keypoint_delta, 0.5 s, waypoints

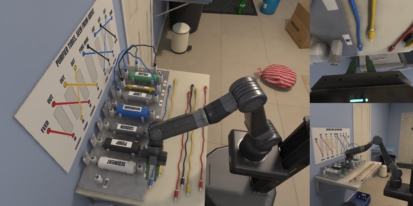R -19 943 312, -13 71 -69, 98 0 -18, 25. Base. Camera 999, 0 79 61, 100 0 0

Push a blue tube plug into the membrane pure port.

R500521500500500500500500500 B500500500
